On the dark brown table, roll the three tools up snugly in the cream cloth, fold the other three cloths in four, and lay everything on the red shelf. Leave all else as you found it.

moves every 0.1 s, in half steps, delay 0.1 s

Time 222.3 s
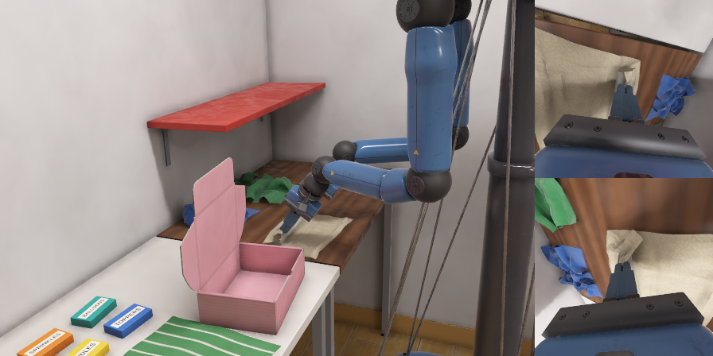C518 R527649632449583523575556466002e636589619 L507649590450583523424444535002e588589515

R512512497503500507500 L513512494503500507500
R509512496503500507500 L508514494503500505500
R507514497503500505500 L505512496503500505500
R504514498502500504500 L504512498503500505500
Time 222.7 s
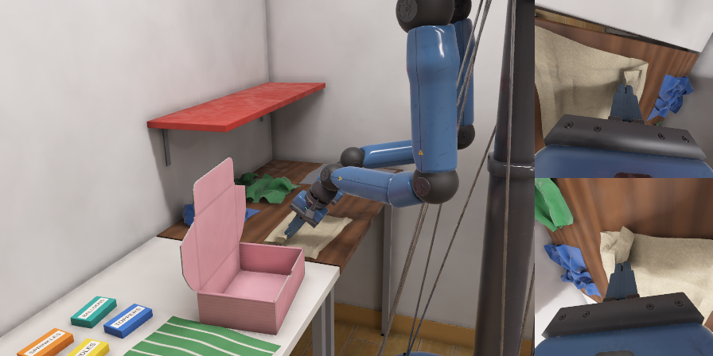C518 R529652631445580525572561467002e640589620 L510652589446580525427440533002e590589512

R504512498502500504500 L504514498503500505500
R502512499503500505500 L501512497
R503510501 L502510499502500504500
R503506501501500502500 L502506499
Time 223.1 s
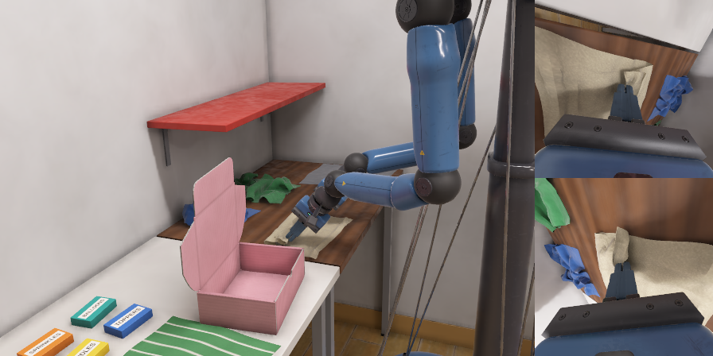C518 R530655630442577526570564468002e641589620 L511654589443578527430437532002e590589511

R501504502 L499504498
hold
hold
R500500500
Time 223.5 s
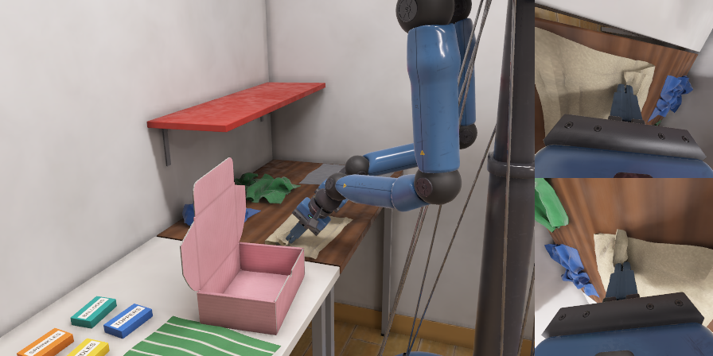C518 R530656630441577526570564468002e641589620 L511656589442577527430436532002e590589511

hold
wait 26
L502500499
R500502500 L502502499
R502504499 L502504499
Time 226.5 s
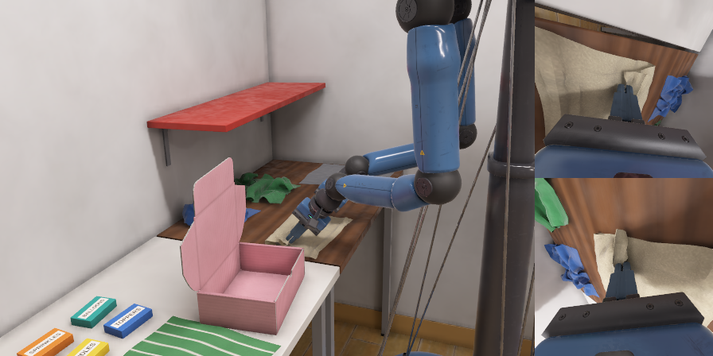C518 R530656630441577526570564468002e641589620 L511656589442577527430436532002e590589511

R502506499 L502506499
R503506501 L500506500
R503506501499502498500 L499504498497500499500
R503508501497502493500 L501506497495500494500
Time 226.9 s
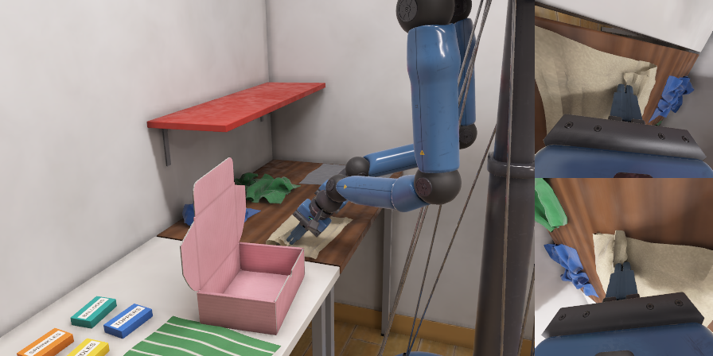C518 R530656630441576526569565468002e641589620 L511657589442577527430436532002e590589511

R504508500495500485500 L502506499494500487500
R504510500494500483500 L501506497492500484500
R503510501492500484500 L501508497492500484500
R503510501492500484500 L501508497492500484500
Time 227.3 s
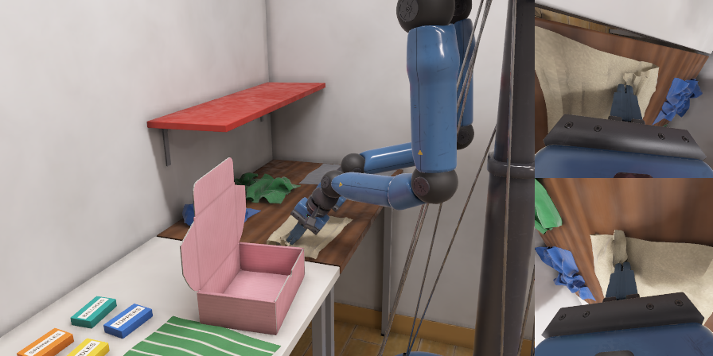C518 R530657630449583523575556466002e638589620 L511657589450583524425444535002e589589513

R503510501492500482500 L501508497491500485500
R503510501492500482500 L499506498491500485500
R503508501492500484500 L499506498492500484500
R501508502492500484500 L498506501493500485500
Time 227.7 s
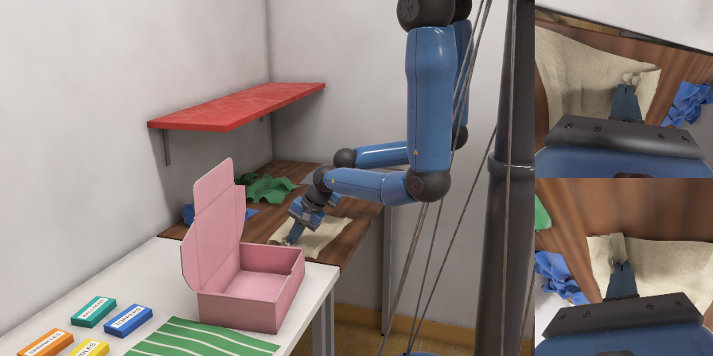C518 R530657630458589518581546463002e633589619 L511657588459589519419455538002e586589517

R501506502493500485500 L498504501494500487500
R501506502498500490500 L497504499495500489500
R499506503499502494500
R499506503498502496500 L497504499497498497500
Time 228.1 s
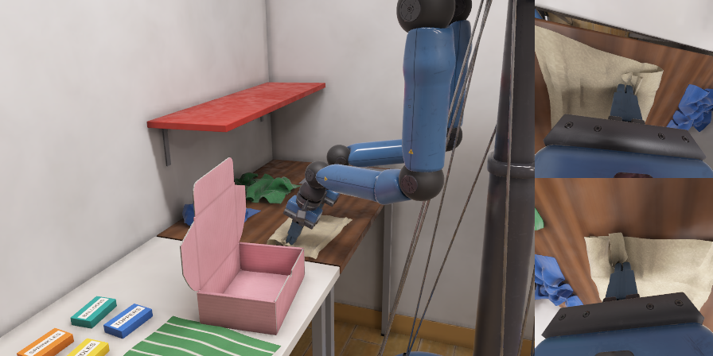C518 R530657630464592516584539462002e630590619 L511657589465592517416461539002e584590520

hold
hold
R500506500499500498500 L500504500499500498500
R500506500497500495500 L500504500498500496500
R499506503496500491500 L497504499497500493500
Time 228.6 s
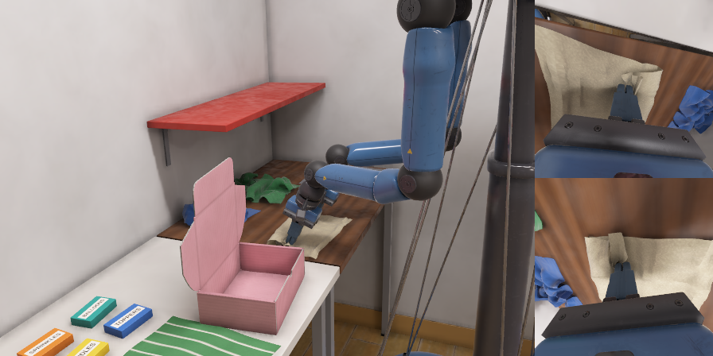C518 R530657630466593515584538461002e629590619 L511657589466593516416463539002e583590521

R499506503495500489500 L497504499495500489500
R498506501496500486500 L498504501493500485500
R501506502495500485500 L498504501491500485500
R499506503492500484500 L497504499491500486500
